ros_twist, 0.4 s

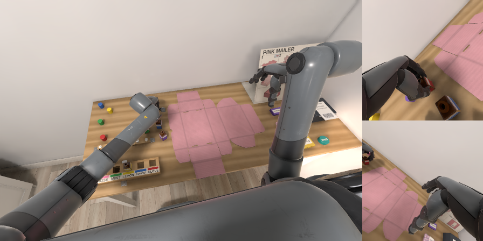R 436 -382 321, 0 0 -100, 100 0 0, 96, tips 17 -13 122, 29 106 123, 6 107 125, -18 107 121. L 640 16 46, 0 0 -100, -96 27 0, 27, tips 17 -24 124, 25 -67 125, 6 -67 125, -13 -40 66. Base. Camera 119 -15 712, 54 -12 -83, -21 -98 0

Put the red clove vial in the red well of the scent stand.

right_twist: {linear: {x: 0.000, y: 0.000, z: 0.000}, angular: {x: 0.00, y: 0.00, z: 0.00}}
right_gripper: {position: 0.096}
right_thumb: {thumb_x: 0.000, thumb_y: 0.000, thumb_z: 0.000}
right_index: {index_x: 0.000, index_y: 0.000, index_z: 0.000}
right_middle: {middle_x: 0.000, middle_y: 0.000, middle_z: 0.000}
right_ring: {ring_x: 0.000, ring_y: 0.000, ring_z: 0.000}
left_twist: {linear: {x: -0.002, y: 0.001, z: 0.007}, angular: {x: 0.00, y: 0.00, z: 0.00}}
left_gripper: {position: 0.008}
left_thumb: {thumb_x: 0.004, thumb_y: -0.045, thumb_z: -0.012}
left_index: {index_x: 0.000, index_y: 0.013, index_z: -0.005}
left_middle: {middle_x: 0.000, middle_y: 0.027, middle_z: -0.007}
left_ring: {ring_x: 0.000, ring_y: 0.000, ring_z: -0.008}
cmd_vel: {linear: {x: 0.000, y: 0.000}, angular: {z: 0.000}}
